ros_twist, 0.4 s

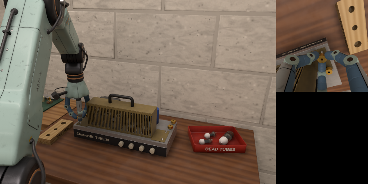R 471 198 973, 1 0 -100, 76 65 1, 13, tips 0 -15 146, 13 7 146, -12 7 146. Base. Camera -232 -325 1408, 87 34 -37, 37 -93 0

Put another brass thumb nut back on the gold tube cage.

twist: {linear: {x: 0.001, y: -0.002, z: -0.032}, angular: {x: 0.00, y: 0.00, z: 0.00}}
gripper: {position: 0.000}
thumb: {thumb_x: 0.000, thumb_y: 0.000, thumb_z: 0.000}
index: {index_x: 0.000, index_y: 0.000, index_z: 0.000}
middle: {middle_x: 0.000, middle_y: 0.000, middle_z: 0.000}
cmd_vel: {linear: {x: 0.000, y: 0.000}, angular: {z: 0.000}}
